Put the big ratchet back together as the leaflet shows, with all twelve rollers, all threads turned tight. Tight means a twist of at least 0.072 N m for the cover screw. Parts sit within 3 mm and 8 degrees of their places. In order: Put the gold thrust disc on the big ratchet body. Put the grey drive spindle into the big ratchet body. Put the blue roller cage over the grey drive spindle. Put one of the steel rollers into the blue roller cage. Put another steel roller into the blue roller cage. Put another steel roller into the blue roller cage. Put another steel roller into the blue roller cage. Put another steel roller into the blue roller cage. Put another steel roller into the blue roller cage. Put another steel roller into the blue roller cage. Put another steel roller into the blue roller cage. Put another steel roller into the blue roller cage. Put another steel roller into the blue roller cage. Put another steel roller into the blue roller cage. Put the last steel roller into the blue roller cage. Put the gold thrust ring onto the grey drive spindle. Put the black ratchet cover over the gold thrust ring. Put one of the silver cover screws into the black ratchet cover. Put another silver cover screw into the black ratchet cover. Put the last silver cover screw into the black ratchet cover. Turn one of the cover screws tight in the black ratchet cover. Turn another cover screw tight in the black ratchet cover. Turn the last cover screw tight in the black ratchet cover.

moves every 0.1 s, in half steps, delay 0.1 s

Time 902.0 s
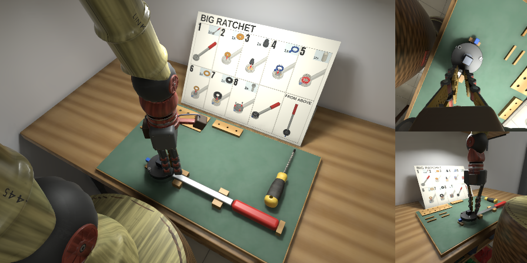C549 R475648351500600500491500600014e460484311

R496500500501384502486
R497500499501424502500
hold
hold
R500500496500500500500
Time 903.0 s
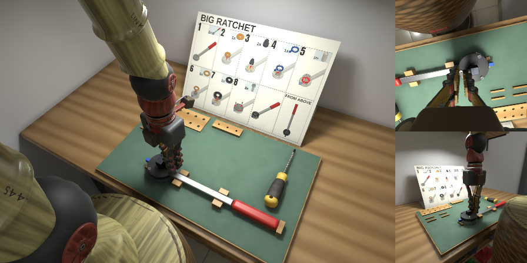C549 R474648351500600500424500565008e459484311

R504498494500592500500
R503498492499618498500
R503498492499622498500
R503498490499622498500
R501498491500622500500
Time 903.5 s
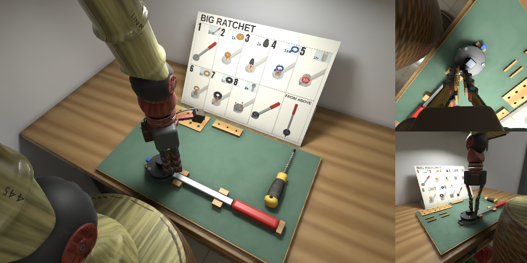C549 R475648350500600500487500599007e459484311

R501498491500622500500
R499498492500616500510
R500498494500576500507
R500498496498532501500
hold
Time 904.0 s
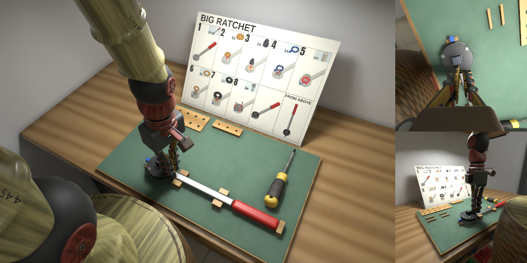C549 R474649349500600501573500568007e459484310

hold
hold
R501500497500492500500
R504500499500452500500
R504500500500408500500
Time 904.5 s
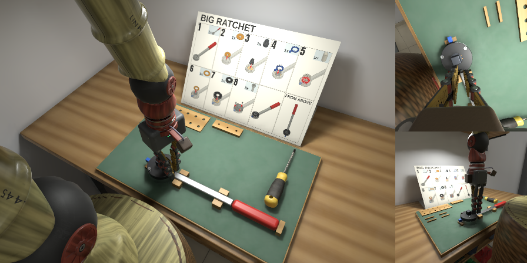C549 R475648349500600500574500567014e459484310

R503500503500382500500
R500500506500376500500
R498500505500376500500
R497500503501376502500
R496500501501376502500
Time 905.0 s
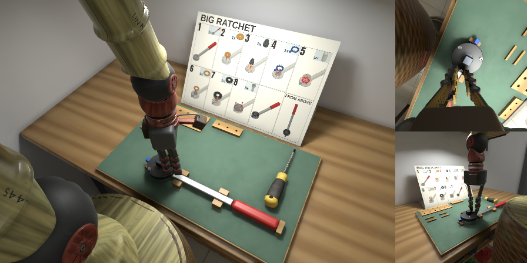C549 R475648351500600500491500600014e459484311

R496500501501384502486
R496500500500424500500
hold
hold
hold
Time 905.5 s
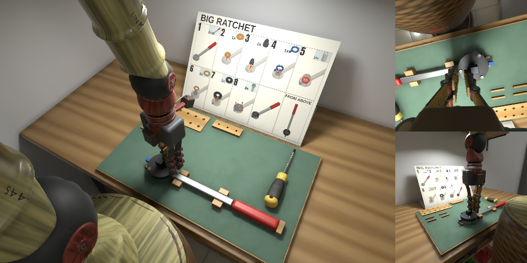C549 R474648352500600500425500566013e459484311

hold
R501500497500500500500
hold
hold
hold
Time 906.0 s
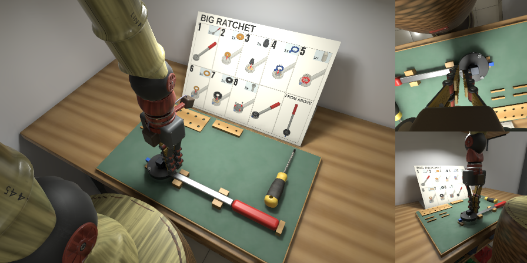C549 R474648351500600500424500565008e459484311

R501500497500508500500
R502500495500548500500
R504498494500592500500
R503498492500620500500
R503498490500624500500
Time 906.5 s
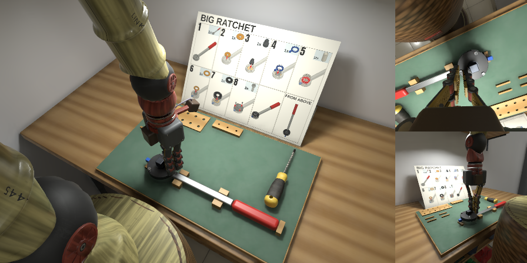C549 R475648351500600500447500585007e459484311

R503498490499624498500
R501498491499622498500
R499498492499622498500
R499498492500616500510
R500498494500576500506
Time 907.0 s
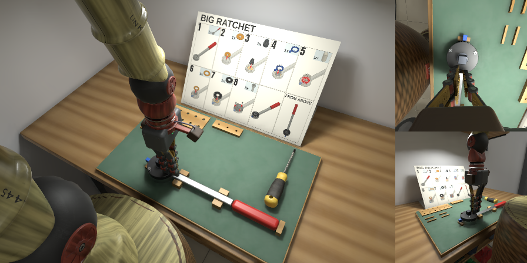C549 R475648350500600500548500588007e459484310

R500498496500532500500
hold
hold
hold
R501500497500492500500
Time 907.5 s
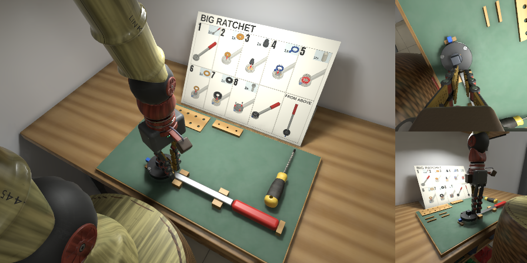C549 R475648349500600500575500566013e459484309

R502500499500452500500
R503500501500408500500
R503500503498382501500
R501500504498376501500
R500500504500376500500
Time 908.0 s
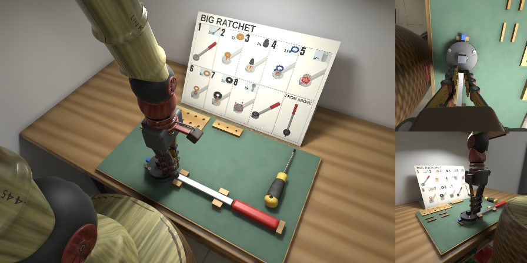C549 R475648350500600500533500594014e459484310

R497500503501376502500
R496500501501376502500
R496500501501384502500
R497502499500424500500
hold
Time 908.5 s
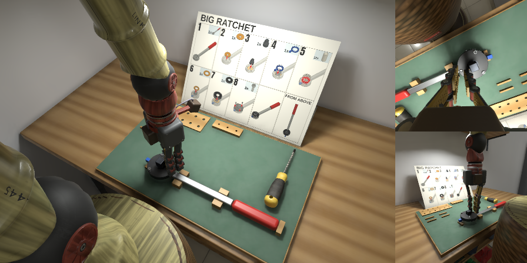C549 R475648351500600500434500575013e459484311

R499500496
R499500496500500500500
hold
R500500496500500500487
hold
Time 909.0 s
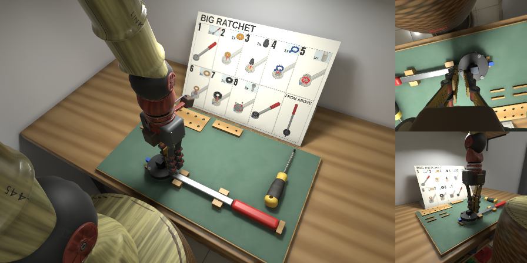C549 R474648352500600500424500565013e459484311

hold
hold
hold
hold
hold
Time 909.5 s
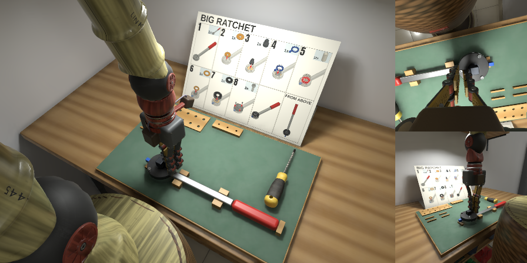C549 R474648351500600500424500565008e459484311

hold
hold
hold
R502500495500528500500
R503500492500572500500
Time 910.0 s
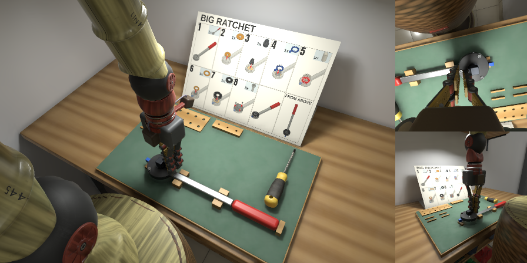C549 R474648351500600500424500565007e459484311

R503500492500608500500
R503500490500622500500
R503500490500626500500
R500500489499626498500
R498500490499626498500
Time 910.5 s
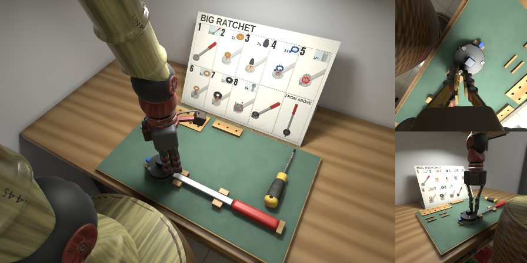C549 R475648350500600500497500600007e460484310

R498500490500626500500
R499500492500600500510
R500500494500554500507
R500500496498518501500
hold
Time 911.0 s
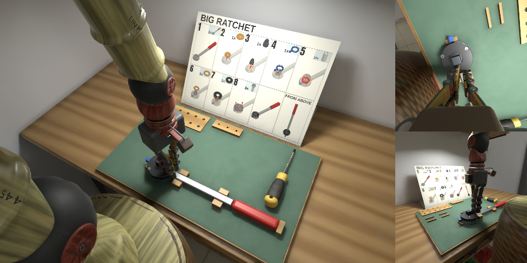C549 R475649349500600500574500568007e459484310

hold
hold
R501500497500476500500
R504500499500430500500
R503502503500394500500
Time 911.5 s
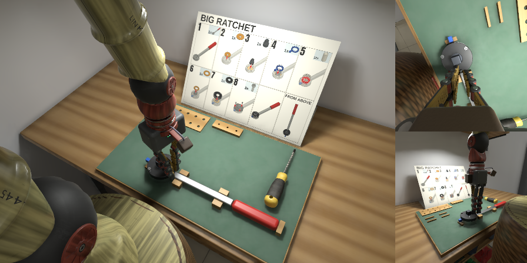C549 R475648349500600500571500570014e459484310

R502502506500380500500
R500502504500378500500
R497502503500376500500
R496502501501376502500
R494502502499376503500
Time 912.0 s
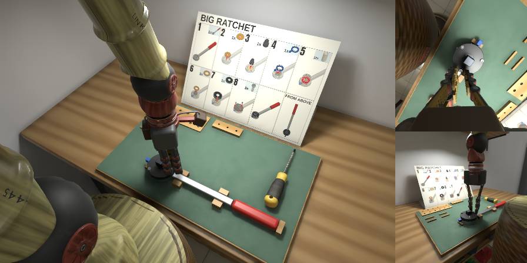C549 R475648351500600500481500598014e459484310

R496502500498402501486
R497502497500448500500
R498502494500484500500
hold
hold
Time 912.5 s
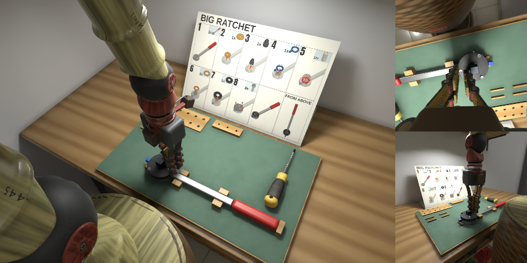C549 R475648352500600501424500565009e459484311

hold
hold
hold
R500500494500528500500
R502500493500572500500
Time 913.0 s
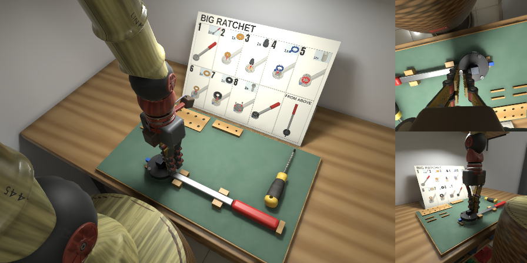C549 R475648352500600500424500565007e459484311

R503500490500608500500
R503500490500622500500
R500500489500626500500
R500500489500626500500
R498500490498626501500
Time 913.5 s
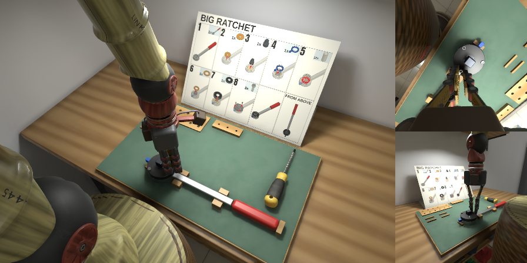C549 R475648350500600501496499600007e459484310

R496500491498626501500
R497500493500600500510
R498500494500556500507
hold
hold
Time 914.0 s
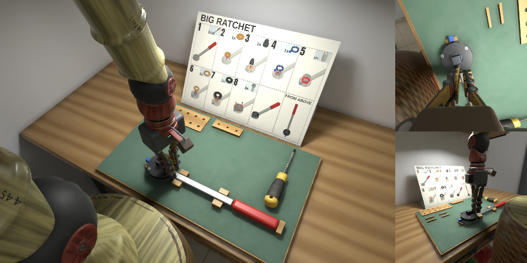C549 R475649349500600501574499568007e459484309

hold
hold
R502500499498476501500
R503500501498432501500
R503502503500394500500
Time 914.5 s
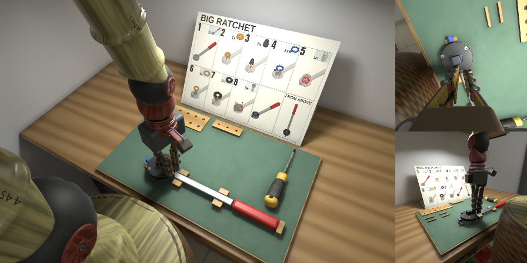C549 R475648349500600500571500570014e459484310

R501502504501380502500
R500502504501376502500
R497502503500376500500
R497502503500376500500
R494502500500378500500
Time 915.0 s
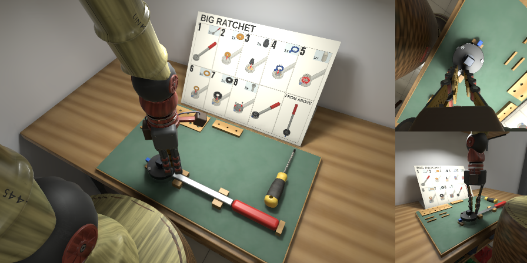C549 R475648351500600500480500598014e459484311

R496502500501402502486
R497502497498448501500
R498502494498484501500
hold
R500502494
